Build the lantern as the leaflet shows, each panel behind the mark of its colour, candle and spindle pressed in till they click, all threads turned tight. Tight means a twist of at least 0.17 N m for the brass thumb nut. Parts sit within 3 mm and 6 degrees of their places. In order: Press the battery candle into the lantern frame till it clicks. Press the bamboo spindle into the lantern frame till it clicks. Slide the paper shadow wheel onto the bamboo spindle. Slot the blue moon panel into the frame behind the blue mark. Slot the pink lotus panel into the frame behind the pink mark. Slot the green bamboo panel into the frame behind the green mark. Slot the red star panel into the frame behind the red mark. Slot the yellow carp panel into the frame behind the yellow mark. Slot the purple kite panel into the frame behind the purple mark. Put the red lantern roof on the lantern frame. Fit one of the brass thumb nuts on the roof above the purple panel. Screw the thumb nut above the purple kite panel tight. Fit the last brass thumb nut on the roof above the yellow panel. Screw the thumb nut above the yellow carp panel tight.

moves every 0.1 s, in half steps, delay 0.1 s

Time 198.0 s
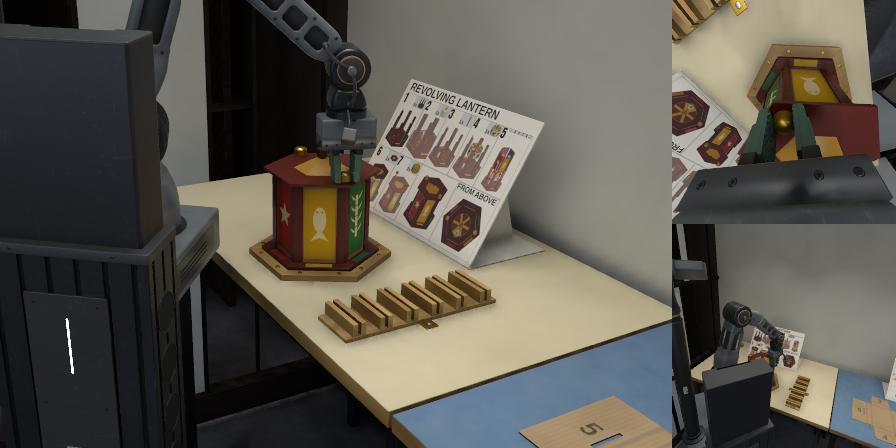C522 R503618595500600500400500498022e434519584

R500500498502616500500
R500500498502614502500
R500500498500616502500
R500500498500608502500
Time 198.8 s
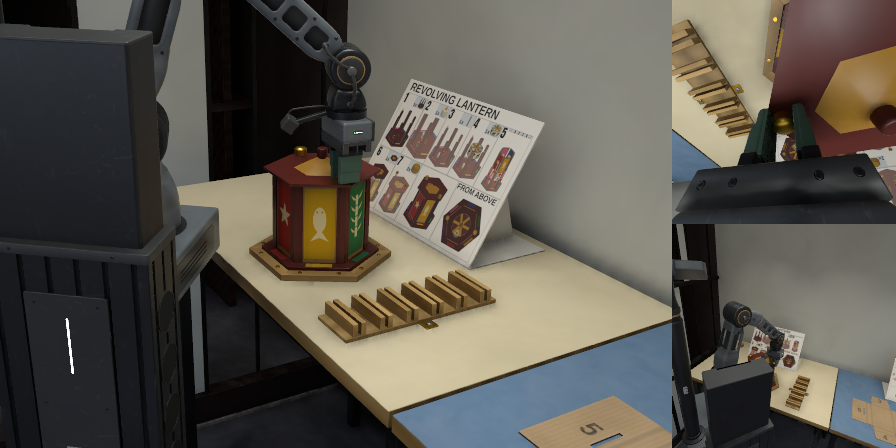C522 R503618595501600500460500592022e434519584

R500500498500496500510
R500500498500492500509
R500500498500484500500
R500500500500472500500
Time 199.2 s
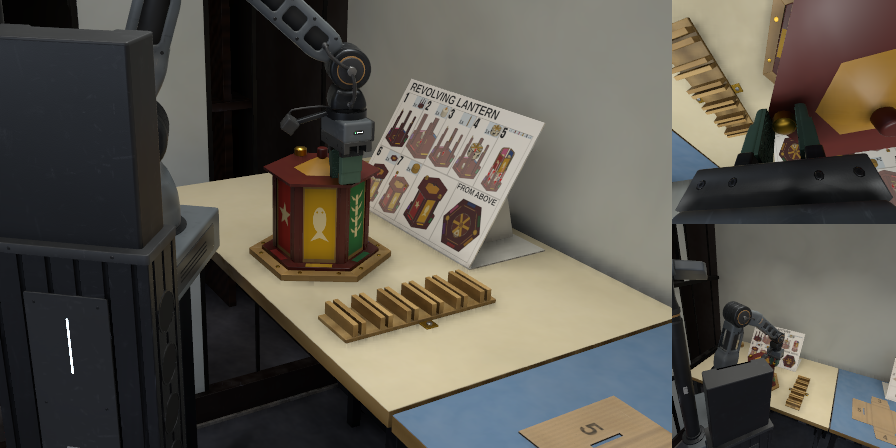C522 R503618595501600500452500588032e434519584

R500498502500446500500
R500498500500422500500
R500500500500404500500
R500500500500392500500
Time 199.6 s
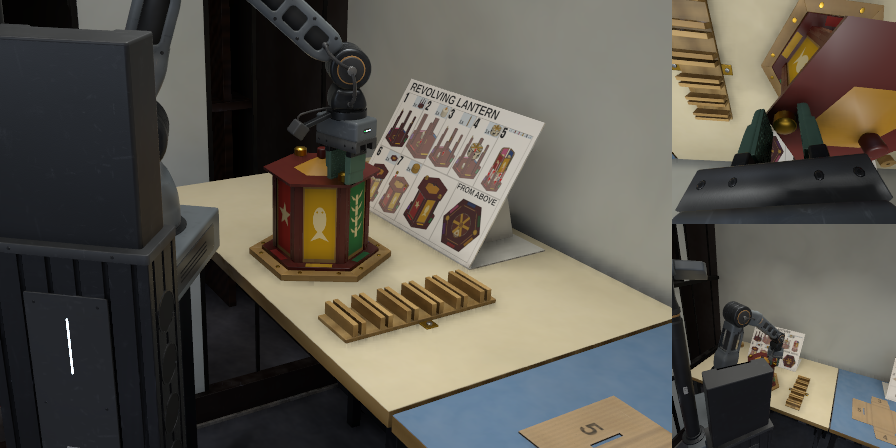C522 R503618595500600500416500554031e434519584

R500500500500384498500
R500500500500384498500
R500500500498386500500
R500500500498386500500
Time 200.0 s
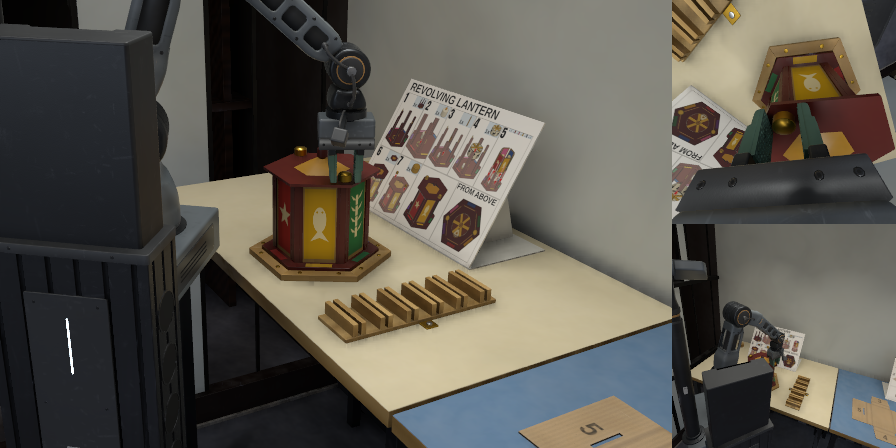C522 R503618595500600500404500473031e434519584

R500500500500384500500
R500500500500384500500
R500500500500386500500
R500500500500386498500
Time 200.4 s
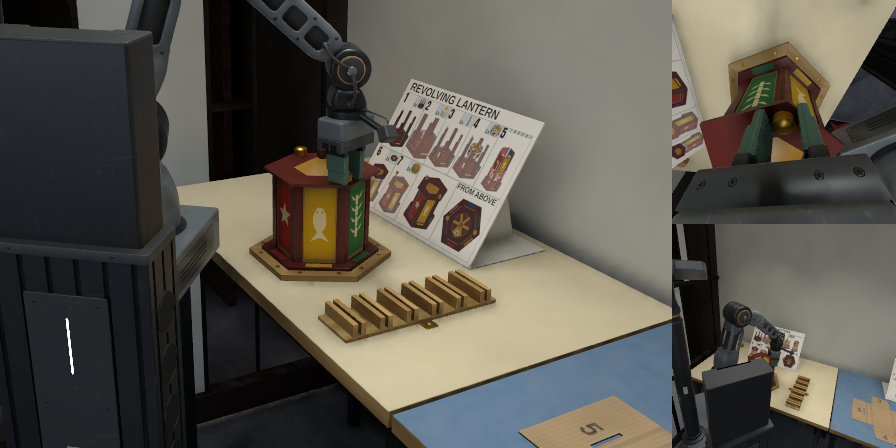C522 R503618595500600500457500410031e435519584

R500500500500384498500
R500500500500384500500
R500500500498384500500
R500500500500386500500
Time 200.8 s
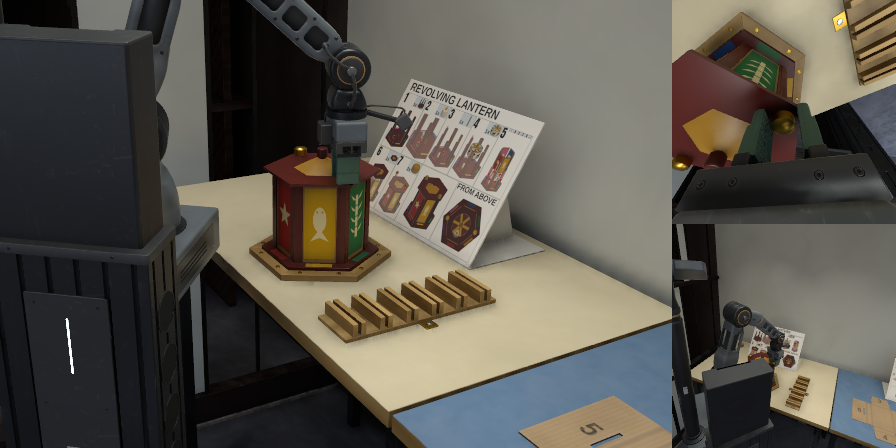C522 R503618595500600500540500408031e434519584

R500500500500386500500
R500500500500384498500
R500500500500384498500
R498500500500386498500
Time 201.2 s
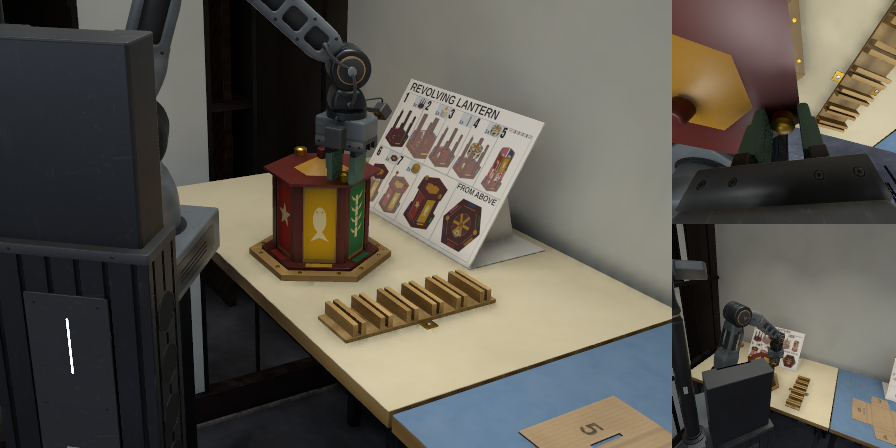C522 R503618595500600500598500480031e434519584

R500500500498386500500
R500500500498384500500
R500500500500384500500
R500500500500394498500
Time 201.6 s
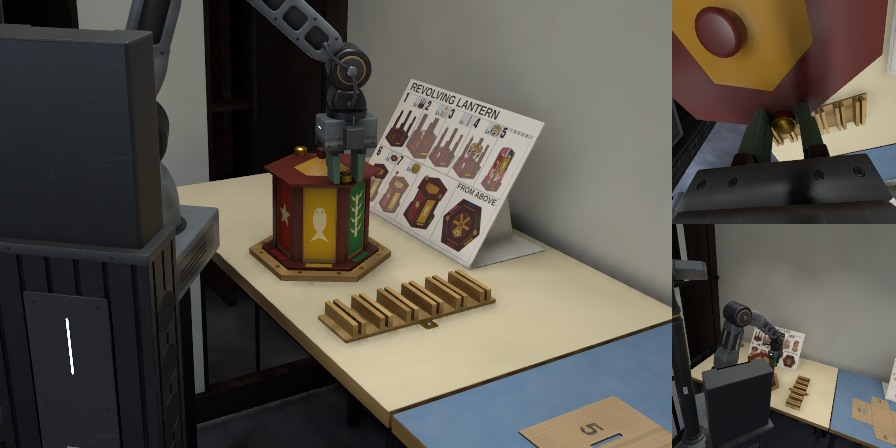C522 R503618595500600500585500552031e435519584

R500500500500434498500
R500500500500474500500
hold
hold
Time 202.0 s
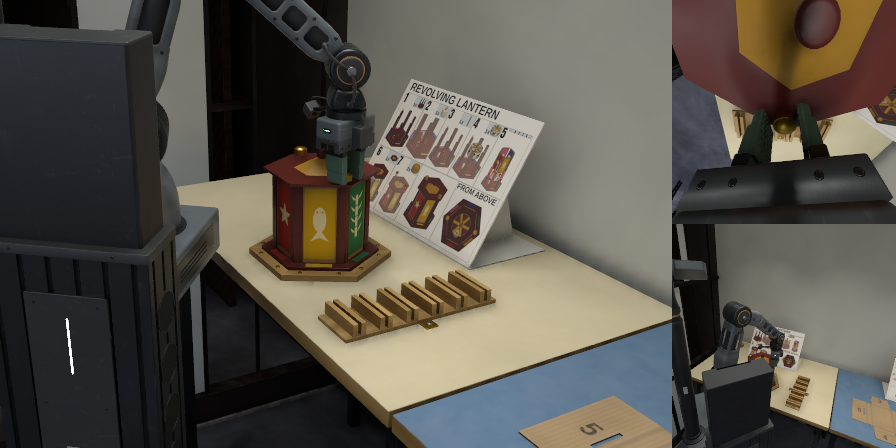C522 R503618595500600500566500575031e434519584

R500500500500504500494
R500500500500506500500
R500500500500508500500
R500500500500514500494
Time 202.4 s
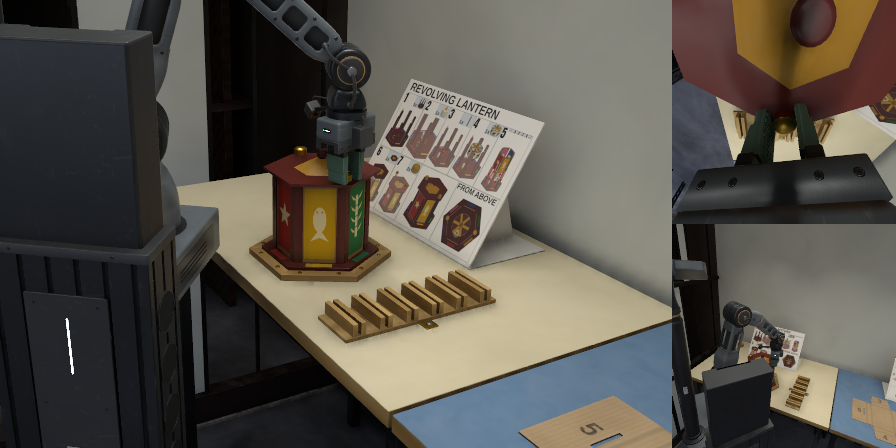C522 R503618595500600500570500572024e434519584

R500500500500528500500
R498500500500544500500
R498500500500566500500
R500500500500588502494
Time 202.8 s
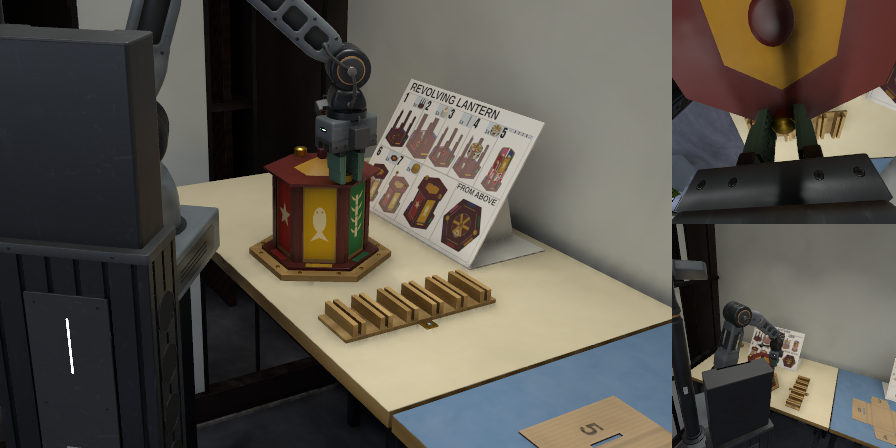C522 R503618595501600500592500539024e434519584

R500500500500602502500
R500500500500610500500
R500498500500612500500
R500498500502612500500
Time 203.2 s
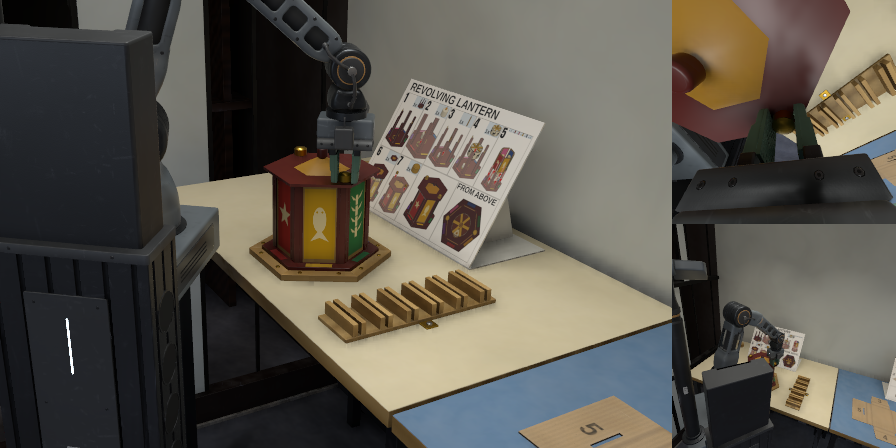C522 R503618595500600500596500470024e434519584

R500498500502612500500
R500498500500612502500
R500498500500614502500
R500498500502614500500
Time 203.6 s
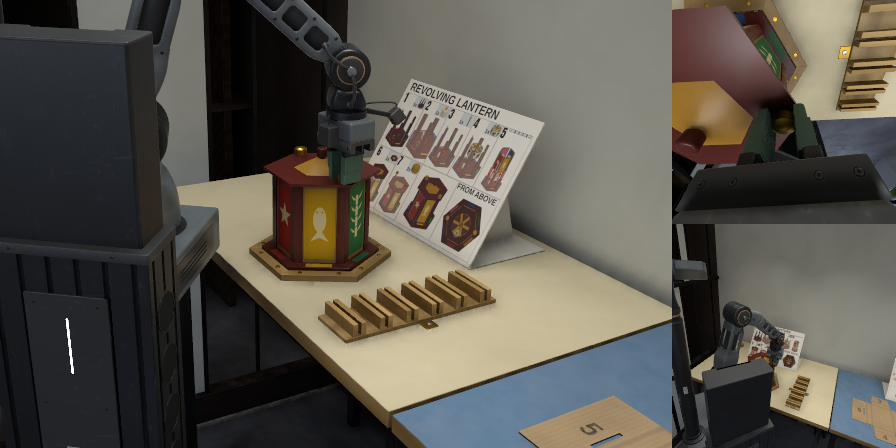C522 R503618595500600500533500405024e434519584

R500498500502612500500
R502498500502612500500
R502498500500614502500
R500498498500614502500
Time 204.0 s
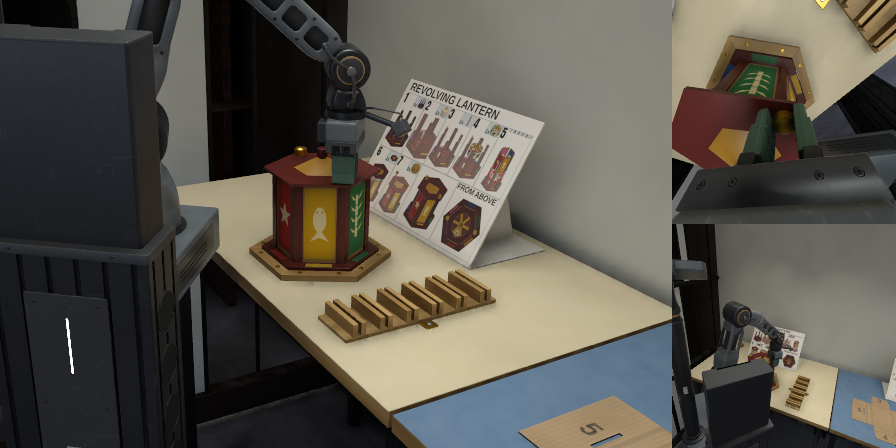C522 R503618595500600500462500408023e435519584

R500500498500614500500
R498500500502614500504
R498500500502614500500
R500500500500614500504
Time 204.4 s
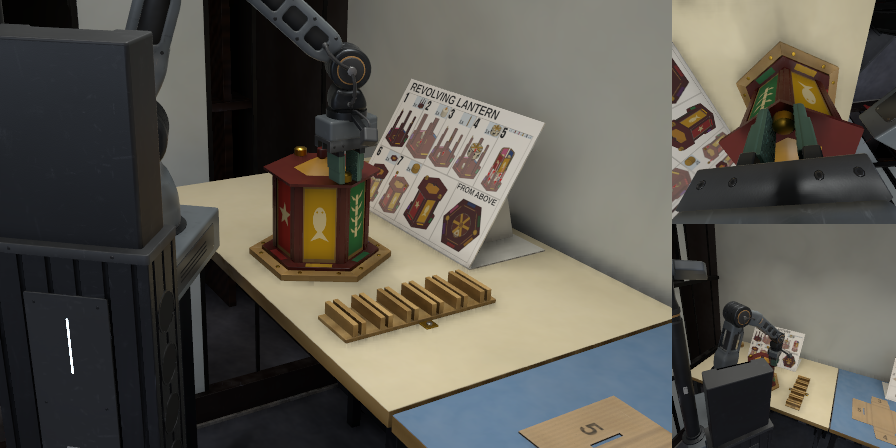C522 R503618595501600500403501476024e434519584

R500500500500614502504
R500500500500608500500
R500500500500566500504
R500500500500526500500
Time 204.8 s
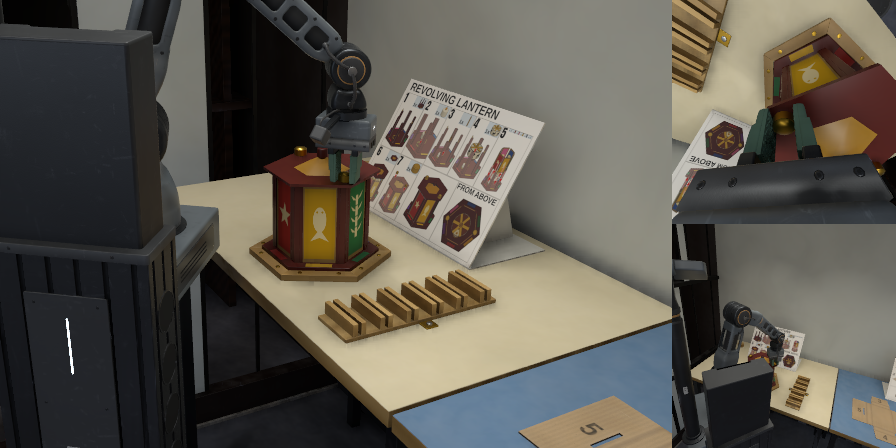C522 R503618595500600500406500534023e434519584

hold
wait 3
R500500500500502500527
hold
hold
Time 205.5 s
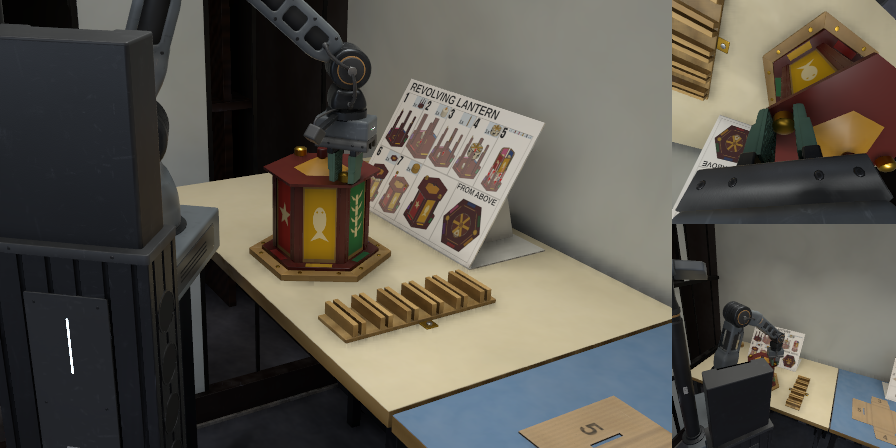C522 R503618595500600500407500536025e434519584

hold
hold
hold
hold
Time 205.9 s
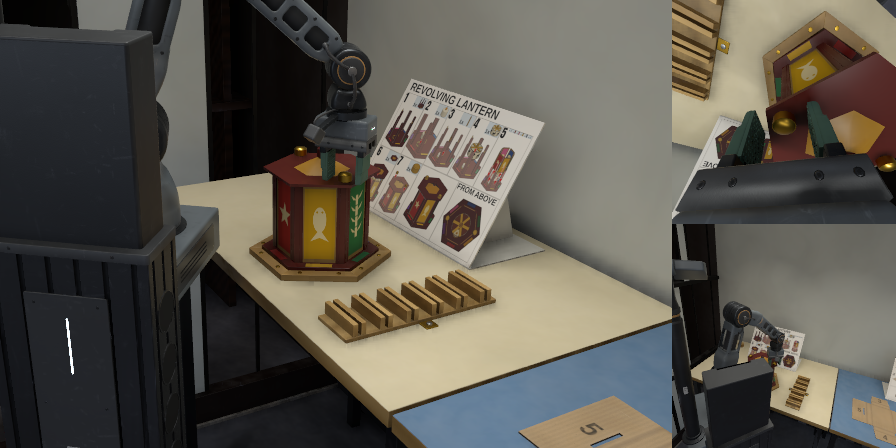C522 R503618595500600500407500537050e435519584

hold
R500486500
R500460500
R500436500
R498422500
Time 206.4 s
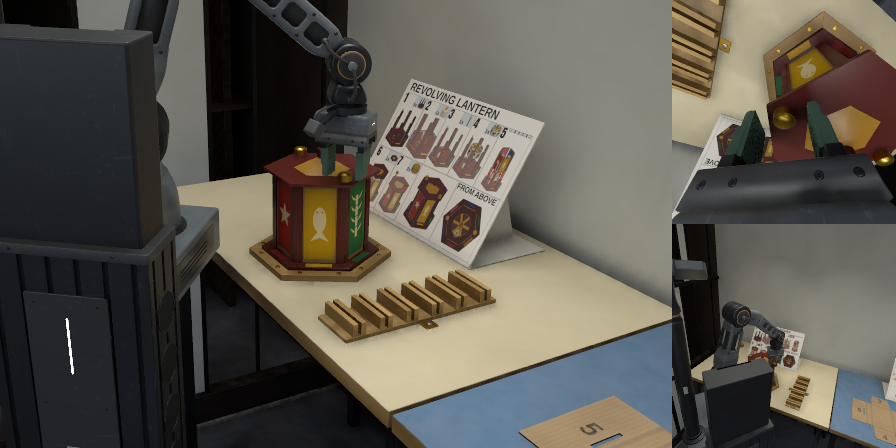C522 R503613595500600500407500537050e430518584

R500418500
R500420500
R500434500
R498454500
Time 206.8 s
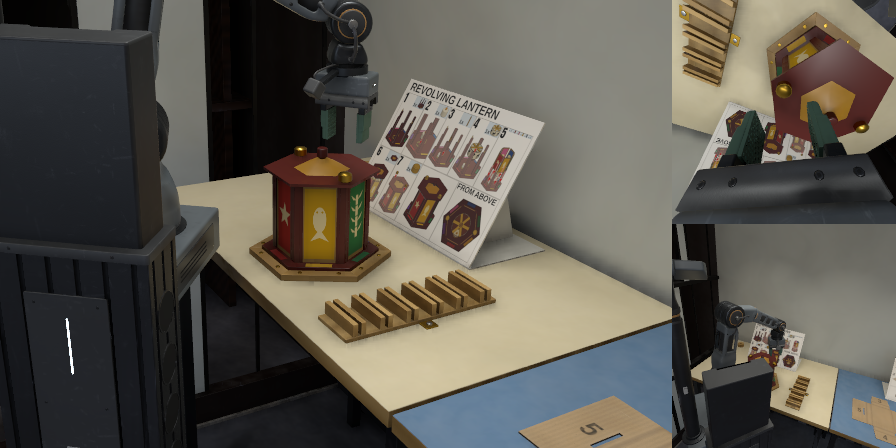C522 R503596595500600500407501537050e423517582

R500474500
R500490500
hold
hold
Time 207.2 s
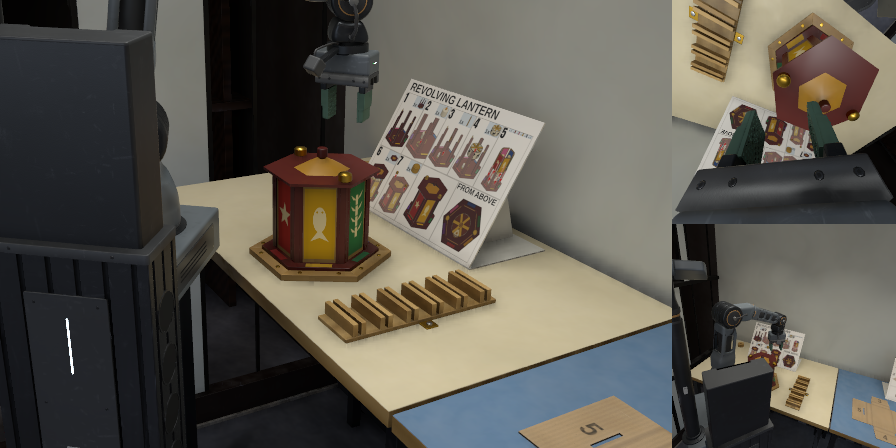C522 R503591595500600500407500537050e422516582

hold
hold
hold
hold
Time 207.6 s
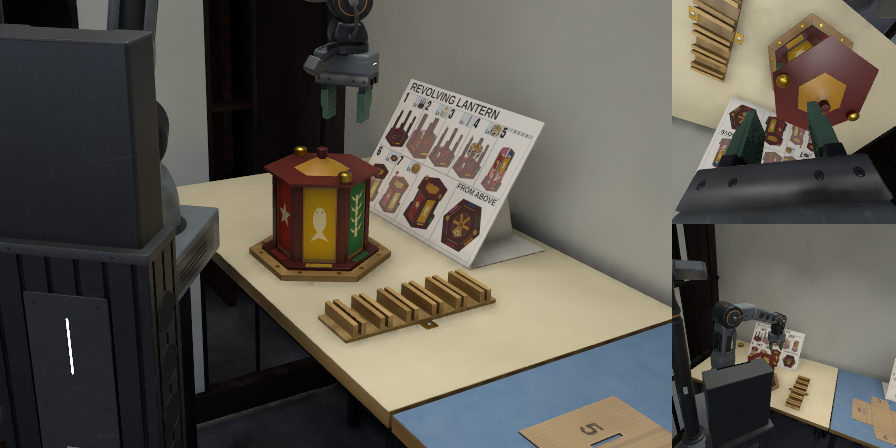C522 R503591595500600500407500537050e422516582

hold
hold
hold
hold
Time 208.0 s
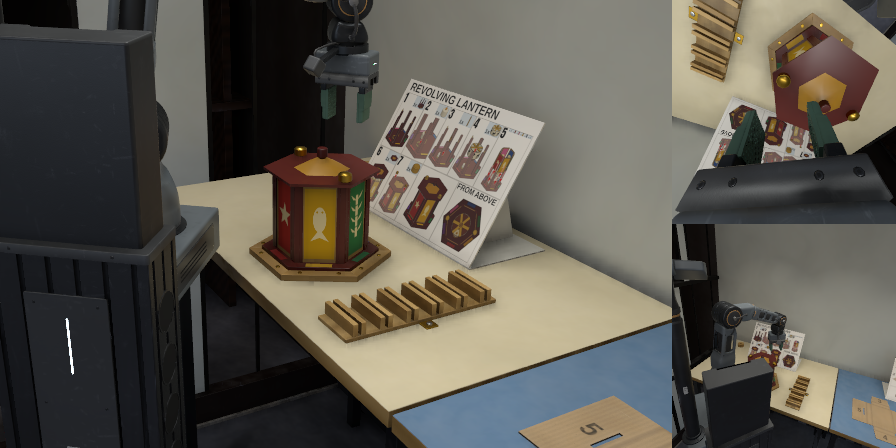C522 R503591595500600500407500537050e422516582

done
